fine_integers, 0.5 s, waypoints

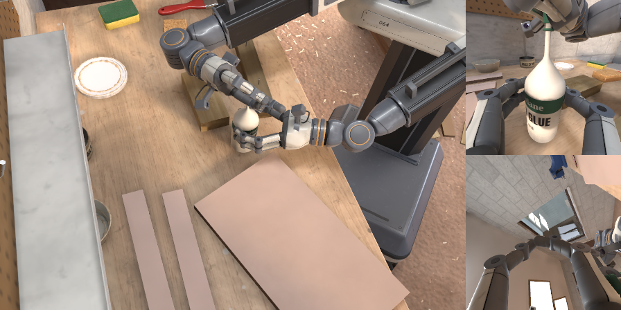R 586 -284 1101, 27 95 17, -45 28 -85, 29, tips 0 -19 146, 12 -5 135, -12 60 145. L 555 -336 957, 32 -94 -9, -95 -32 -2, 42, tips 0 32 144, 12 -27 146, -12 -27 146. Camera 1106 -106 1780, -49 -22 -85, -47 88 5
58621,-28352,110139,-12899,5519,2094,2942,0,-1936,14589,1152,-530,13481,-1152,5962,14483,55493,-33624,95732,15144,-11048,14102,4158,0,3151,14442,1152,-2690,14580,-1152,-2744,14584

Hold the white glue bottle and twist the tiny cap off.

58474,-28908,111377,-12785,5467,2195,2792,0,-1898,14572,1152,-435,13382,-1151,5596,14598,55622,-33759,95585,15146,-11081,14120,2704,0,3,13194,1152,9,13585,-1152,-328,13857
